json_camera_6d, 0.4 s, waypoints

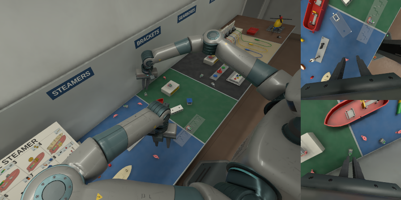R -37 -86 1030, -10 55 83, -98 11 -19, 13. L 58 211 713, 12 64 76, 97 8 -22, 44. Base. Camera 786, -11 -64 -76
{"right": {"position": [-0.037, -0.086, 1.030], "rotation": [0.192, 0.830, -0.523, -0.977, 0.109, -0.186], "gripper": 0.013}, "left": {"position": [0.058, 0.211, 0.713], "rotation": [0.204, -0.764, 0.613, 0.971, 0.079, -0.224], "gripper": 0.044}, "base": [0.000, 0.000, 0.000]}

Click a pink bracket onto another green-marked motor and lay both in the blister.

{"right": {"position": [-0.037, -0.083, 1.032], "rotation": [0.191, 0.831, -0.523, -0.977, 0.107, -0.187], "gripper": 0.013}, "left": {"position": [0.022, 0.261, 0.731], "rotation": [0.427, -0.718, 0.550, 0.898, 0.268, -0.348], "gripper": 0.044}, "base": [0.000, 0.000, 0.000]}
